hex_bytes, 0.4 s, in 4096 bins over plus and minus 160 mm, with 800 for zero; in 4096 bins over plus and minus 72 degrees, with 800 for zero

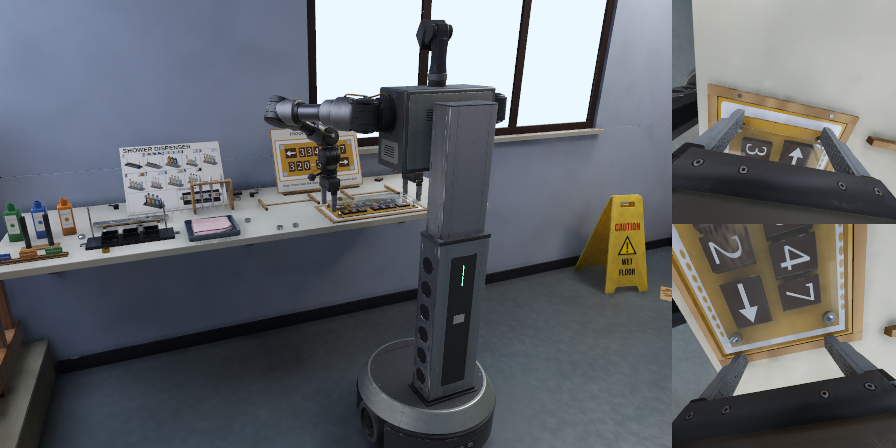R 338 606 2054, 2 100 0, -37 1 93, 106. L -34 603 1907, -2 100 0, -37 0 93, 105. Base. Camera 646, 0 34 94, 100 1 0

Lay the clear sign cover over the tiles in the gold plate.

7FD7FF88B8008008000AC7FD7F78848008008000B1800800800
